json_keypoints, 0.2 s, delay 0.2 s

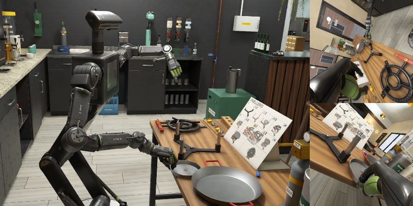R 464 -207 16, 38 7 -92, 91 17 38, 0, tips 16 42 124, 18 56 125, 5 55 124, -10 40 60, -21 39 55. L 405 428 312, 42 -2 -91, -14 98 -9, 17, tips 16 -24 124, 15 -70 125, 7 -44 74, -10 -40 66, -21 -39 59. Base. Camera 594 -1552 734, -16 95 -28, 98 18 5
{"right": {"points": [418.6, -215.7, 127.1, 454.6, -208.6, 12.5, 472.8, -205.3, 20.1], "thumb": [16.1, 42.4, 123.6], "index": [18.4, 55.5, 124.9], "middle": [5.2, 54.8, 124.5], "ring": [-9.7, 40.1, 60.3], "little": [-21.2, 39.5, 54.5]}, "left": {"points": [353.7, 430.7, 421.1, 401.9, 446.2, 310.7, 407.3, 409.3, 314.3], "thumb": [15.5, -24.2, 124.0], "index": [15.2, -69.5, 125.3], "middle": [6.7, -43.8, 73.7], "ring": [-10.0, -40.0, 66.1], "little": [-21.5, -38.8, 59.4]}, "base": [0.0, 0.0, 0.000]}

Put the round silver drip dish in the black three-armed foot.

{"right": {"points": [399.9, -213.6, 129.2, 449.8, -204.0, 20.0, 466.9, -201.0, 29.9], "thumb": [18.1, 72.4, 107.6], "index": [19.7, 38.7, 117.7], "middle": [5.1, 39.9, 116.2], "ring": [-9.7, 40.6, 57.7], "little": [-21.1, 40.7, 52.1]}, "left": {"points": [354.1, 430.6, 421.0, 402.3, 446.2, 310.6, 407.7, 409.2, 314.1], "thumb": [15.4, -24.4, 123.9], "index": [15.3, -69.8, 125.3], "middle": [6.6, -43.4, 73.4], "ring": [-10.0, -40.0, 66.5], "little": [-20.6, -38.9, 59.8]}, "base": [0.2, 0.0, 0.000]}
